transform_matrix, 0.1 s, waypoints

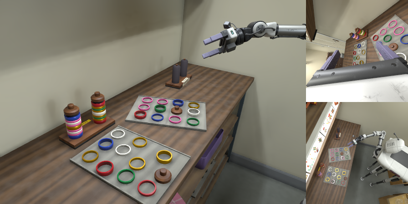R 669 146 343, 42 83 -37, 49 -55 -68, 110. Base. Camera 12 867 588, 73 -50 -47, -56 -83 3
matrix: 0.763 0.487 0.425 0.669 -0.109 -0.551 0.827 0.146 0.637 -0.678 -0.368 0.343; gripper: 0.110
base: 0.000 0.000 0.000

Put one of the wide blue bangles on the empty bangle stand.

matrix: 0.751 0.512 0.417 0.672 0.006 -0.636 0.771 0.137 0.661 -0.577 -0.480 0.320
